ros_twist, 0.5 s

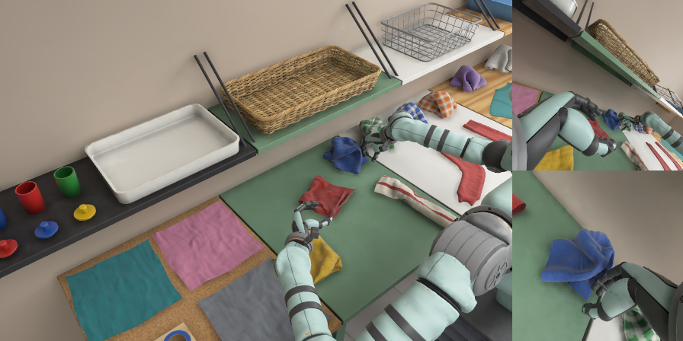R 653 -220 29, 2 0 -100, 100 -1 2, 25, tips 13 21 105, 18 58 105, 4 58 106. L 426 223 208, 0 -99 -17, -100 0 0, 45, tips 13 -11 104, 18 -68 105, 3 -68 105. Base. Camera -147 796 1028, 64 -42 -65, -58 -81 -4

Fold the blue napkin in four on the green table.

right_twist: {linear: {x: 0.025, y: 0.002, z: -0.026}, angular: {x: 0.00, y: 0.03, z: 0.00}}
right_gripper: {position: 0.025}
right_thumb: {thumb_x: 0.000, thumb_y: 0.000, thumb_z: 0.000}
right_index: {index_x: 0.000, index_y: 0.000, index_z: 0.000}
right_middle: {middle_x: 0.000, middle_y: 0.000, middle_z: 0.000}
left_twist: {linear: {x: 0.000, y: 0.000, z: 0.000}, angular: {x: 0.00, y: 0.00, z: 0.00}}
left_gripper: {position: 0.045}
left_thumb: {thumb_x: 0.000, thumb_y: 0.000, thumb_z: 0.000}
left_index: {index_x: 0.000, index_y: 0.000, index_z: 0.000}
left_middle: {middle_x: 0.000, middle_y: 0.000, middle_z: 0.000}
cmd_vel: {linear: {x: 0.000, y: 0.000}, angular: {z: 0.000}}
